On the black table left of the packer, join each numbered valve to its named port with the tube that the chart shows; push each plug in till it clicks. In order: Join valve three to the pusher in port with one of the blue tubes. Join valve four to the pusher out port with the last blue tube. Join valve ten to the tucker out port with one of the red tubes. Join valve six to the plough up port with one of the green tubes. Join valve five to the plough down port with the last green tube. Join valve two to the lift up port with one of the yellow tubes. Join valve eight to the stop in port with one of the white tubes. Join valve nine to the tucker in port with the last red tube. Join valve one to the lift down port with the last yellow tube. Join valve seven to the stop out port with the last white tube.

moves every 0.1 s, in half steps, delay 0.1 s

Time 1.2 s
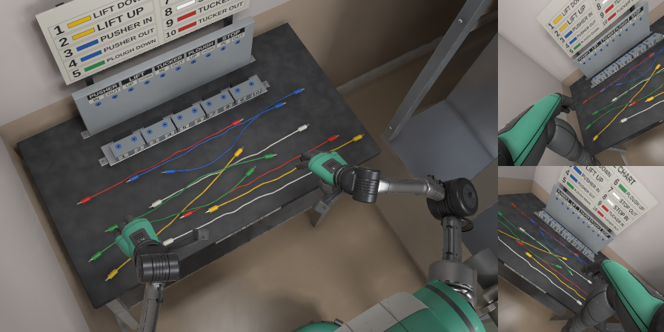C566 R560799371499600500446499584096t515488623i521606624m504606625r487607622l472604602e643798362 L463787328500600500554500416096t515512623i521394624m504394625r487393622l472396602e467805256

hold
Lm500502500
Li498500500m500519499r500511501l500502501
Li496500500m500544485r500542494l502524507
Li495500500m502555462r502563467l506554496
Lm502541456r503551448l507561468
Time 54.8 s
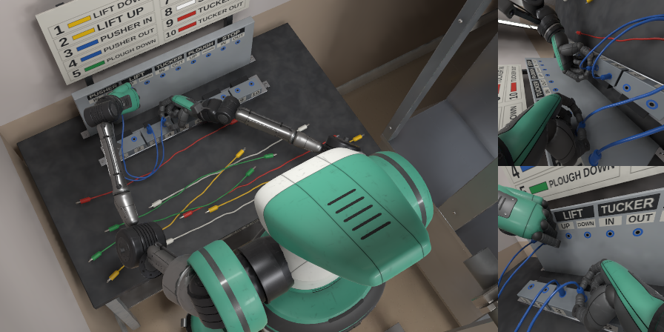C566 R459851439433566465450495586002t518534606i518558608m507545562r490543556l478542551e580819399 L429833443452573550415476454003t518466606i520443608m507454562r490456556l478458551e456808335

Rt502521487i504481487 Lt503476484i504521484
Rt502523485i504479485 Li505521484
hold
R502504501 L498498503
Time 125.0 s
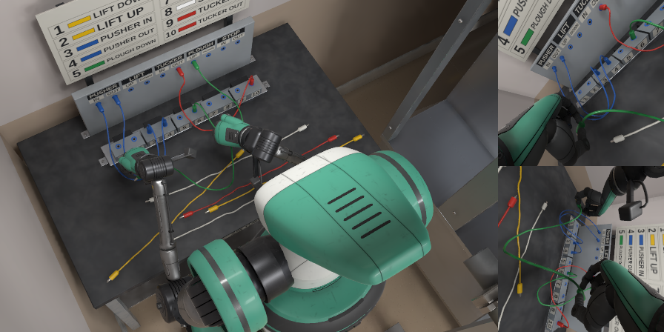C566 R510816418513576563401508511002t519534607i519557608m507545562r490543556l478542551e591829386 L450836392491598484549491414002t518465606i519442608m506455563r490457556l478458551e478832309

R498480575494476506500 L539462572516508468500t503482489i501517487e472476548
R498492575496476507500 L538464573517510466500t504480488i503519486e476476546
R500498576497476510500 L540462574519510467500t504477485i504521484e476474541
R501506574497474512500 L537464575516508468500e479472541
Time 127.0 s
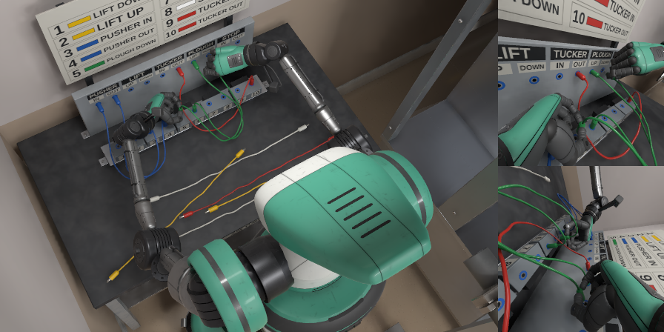C566 R495831478453572552416482449002t520534607i519557608m507545562r490543556l478542551e587816404 L473849446573567516519502402001t518465606i519443608m506455563r490457556l478458551e465816334

Rt498511492i502490494 Lt501486492i502514492m500499498r500499499
Rt500510493r499500500 Lt502487493i502512493m500500499
Rt503509495m500500501r500499501
hold
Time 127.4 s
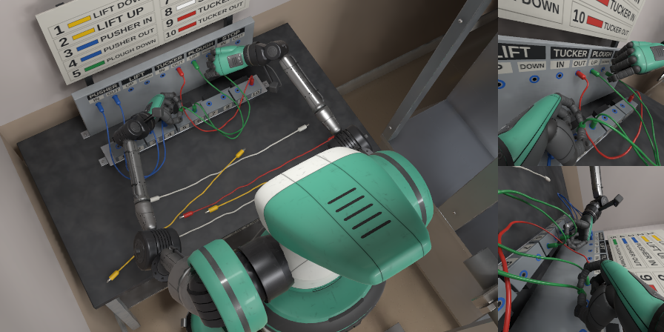C566 R495831478453572552416482449001t515536605i523557608m507546561r490544555l478542550e588816404 L473849446572567516519502402001t517465606i521443609m506454561r490456555l478458550e465816334

hold
hold
hold
hold
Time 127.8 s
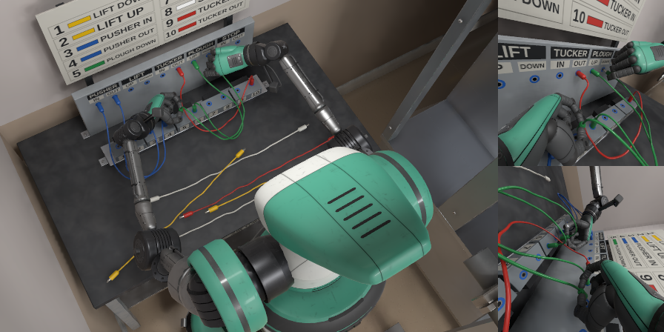C566 R495831478453572552416482449001t515536605i521557608m507546562r490543555l478542550e588816404 L473849446572567516519502402001t517464606i521443609m506455562r490456555l478458550e465816334

R500500500498508499500t504510495m500499500l501500501 L497502498488500497500
R499502502498516499500 L494506499477500496500
R499502502497518501500 L496508500483500497500t502487493i500514492m500500501r500501501l501500501
R498502503497516501500 L500508500t502488494i500512493
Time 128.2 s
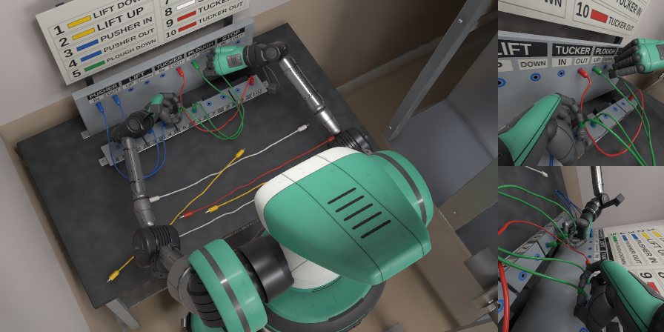C566 R495832478458572554412482455001t516535605i521557608m507545562r490543556l478542551e588817402 L472850446574567509519492402001t517465606i521443609m506455562r490456555l478458550e464813337

R497500505498510499500 L501508498
R495498504 L499508497
R494498506t504510495i499489493 L498506499
R496500507 L498508499t503486493i499514491
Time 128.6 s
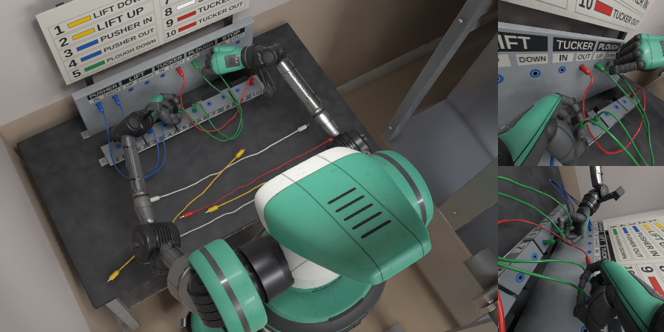C566 R495832479461573556410482461001t516535606i521557608m507545562r490543556l478542551e587817402 L472851446574567509519491402001t517464606i522443609m506455563r490457556l478458551e465813337

R498500508 L498512499t503483491i500516489
R498496508i502490494 L498516499t504481489i501519487
R496494507t501512494i502489494 Lt504478487i504521485
R496494507t501515492i503488493 Lt504476484i505523483
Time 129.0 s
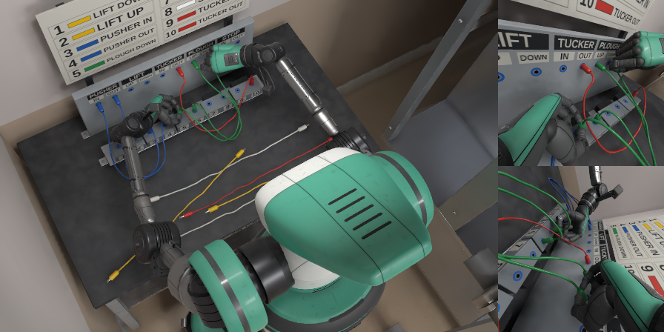C566 R494831480461573556410482461002t520534606i519557607m507545562r490543556l478542551e586816403 L472852446574567509519492402002t517465607i518443609m506455563r490457556l478458551e465813338

Rt500517490i503486491 Lt504475483i506523482
R499496506t500519489i504484490
R500498504t500521487i504482488 L501506498
Rt500523485i505480486
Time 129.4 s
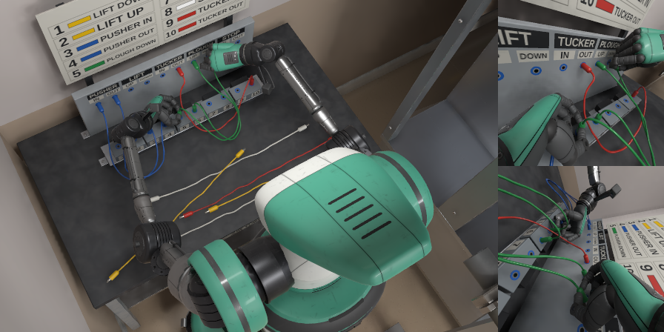C566 R494831481461573556410482461001t522535606i519557607m507545562r490543556l478542551e586816404 L472852446574567509519492402002t517465607i518443609m506455563r490457556l478458551e465813338

hold
hold
R499500502505502503500
R499498502510504506500t499520487i504482488
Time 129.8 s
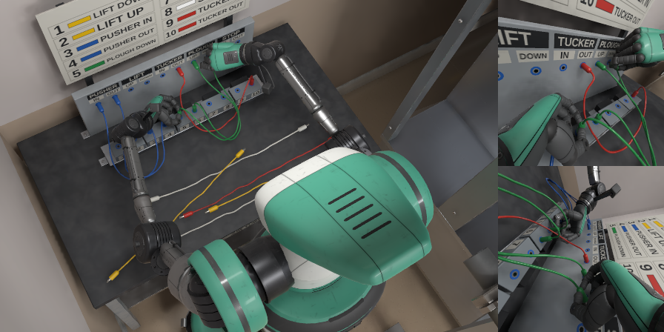C566 R494831481461573556410482461000t522535606i519557607m507545562r490543556l478542551e586816403 L472852446574567509519492402002t517465607i518443609m506455563r490457556l478458551e465813338

R498498503514502508500t499522484i505480486
R497498505514502508500t498520486i504482487
R498498503509502505500t499522484i505480485
R497500501i505480486
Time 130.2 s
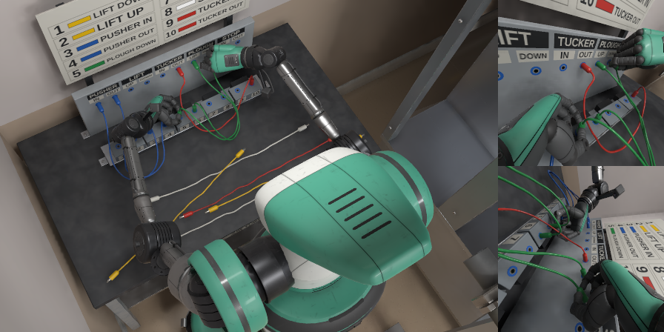C566 R494830482459566563410480461000t522536606i519557607m507545562r490543556l478542551e588818401 L472852446574567509520492402002t517465607i518442609m506455563r490457556l478458551e465813338

hold
hold
L499510497
R496500502t499517490i504484490 L497512498
